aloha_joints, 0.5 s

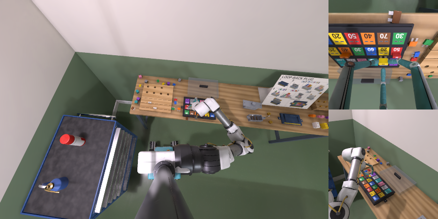R joints 10 55 -14 132 -141 90 167, 464 -272 88, 50 -6 -86, 54 80 25, 27, tips 0 -22 199, 19 12 199, -14 8 198. Torso joints 440. Base. Camera 35 -10 1084, 36 0 -93, -1 -100 0
[0.174, 0.965, -0.246, 2.300, -2.469, 1.577, 2.919, 0.16, 0.000, -0.022, 0.199, 0.019, 0.012, 0.199, -0.014, 0.008, 0.198, 0.440, 0.000, 0.000, 0.000]

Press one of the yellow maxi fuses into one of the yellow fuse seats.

[0.090, 0.929, -0.196, 2.302, -2.524, 1.534, 2.875, 0.07, 0.000, -0.018, 0.199, 0.015, 0.007, 0.198, -0.014, 0.008, 0.198, 0.439, 0.000, 0.000, 0.000]
